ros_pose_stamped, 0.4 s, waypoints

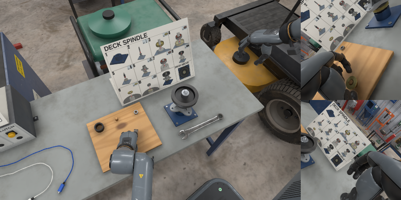R 480 -248 285, 1 0 -100, 98 18 1, 44, tips 17 17 123, 26 77 125, 6 77 125, -13 40 67. L 539 263 23, 3 -2 -100, -82 57 -3, 25, tips 18 -17 108, 27 -75 109, 6 -44 75, -13 -41 67. Base. Camera 280 351 822, 43 -30 -85, -59 -81 -1
right_pose: {position: {x: 0.4796, y: -0.2478, z: 0.2850}, orientation: {x: 0.641, y: 0.768, z: 0.001, w: 0.004}}
right_gripper: {position: 0.0437}
right_thumb: {thumb_x: 0.0169, thumb_y: 0.0167, thumb_z: 0.1231}
right_index: {index_x: 0.0263, index_y: 0.0769, index_z: 0.1248}
right_middle: {middle_x: 0.0056, middle_y: 0.0767, middle_z: 0.1246}
right_ring: {ring_x: -0.0131, ring_y: 0.0403, ring_z: 0.0667}
left_pose: {position: {x: 0.5393, y: 0.2627, z: 0.0232}, orientation: {x: -0.465, y: 0.885, z: -0.014, w: 0.008}}
left_gripper: {position: 0.0252}
left_thumb: {thumb_x: 0.0175, thumb_y: -0.0174, thumb_z: 0.1079}
left_index: {index_x: 0.0265, index_y: -0.0746, index_z: 0.1091}
left_middle: {middle_x: 0.0056, middle_y: -0.0437, middle_z: 0.0749}
left_ring: {ring_x: -0.0131, ring_y: -0.0405, ring_z: 0.0666}
base: {forward: 0.0000, left: 0.0000, turn_left: 0.000}

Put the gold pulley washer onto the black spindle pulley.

right_pose: {position: {x: 0.4795, y: -0.2479, z: 0.2850}, orientation: {x: 0.641, y: 0.768, z: 0.001, w: 0.004}}
right_gripper: {position: 0.0434}
right_thumb: {thumb_x: 0.0170, thumb_y: 0.0166, thumb_z: 0.1231}
right_index: {index_x: 0.0262, index_y: 0.0762, index_z: 0.1249}
right_middle: {middle_x: 0.0056, middle_y: 0.0766, middle_z: 0.1246}
right_ring: {ring_x: -0.0133, ring_y: 0.0404, ring_z: 0.0662}
left_pose: {position: {x: 0.5394, y: 0.2627, z: 0.0230}, orientation: {x: -0.465, y: 0.885, z: -0.014, w: 0.008}}
left_gripper: {position: 0.0179}
left_thumb: {thumb_x: 0.0175, thumb_y: -0.0224, thumb_z: 0.1079}
left_index: {index_x: 0.0264, index_y: -0.0684, index_z: 0.1091}
left_middle: {middle_x: 0.0056, middle_y: -0.0438, middle_z: 0.0743}
left_ring: {ring_x: -0.0131, ring_y: -0.0404, ring_z: 0.0661}
